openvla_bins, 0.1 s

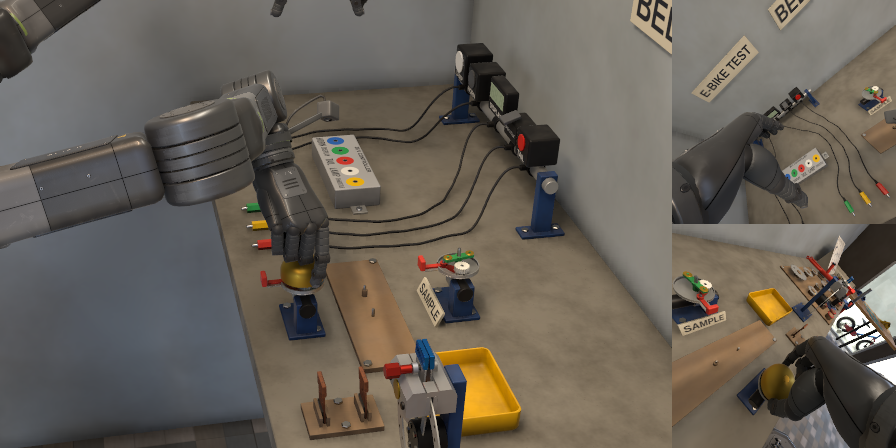R -43 55 1465, -2 86 50, 51 44 -74, 36, tips 14 11 124, 15 78 126, 6 45 63, -10 43 56, -22 42 51. L -26 -308 1595, -3 86 51, -99 5 -14, 96, tips 15 12 123, 21 -106 124, 4 -106 125, -13 -107 122, -28 -104 102. Base. Camera 884, 2 -86 -51

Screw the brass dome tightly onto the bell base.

126 126 131 128 128 128 83 128 124 128 128 132 128 128 128 128 128 128 128 128 128 128 128 128 128 128 128 128 255 128 128 128 128 128 128 128 128 128 128 128 128 128 128 128 128 128 128
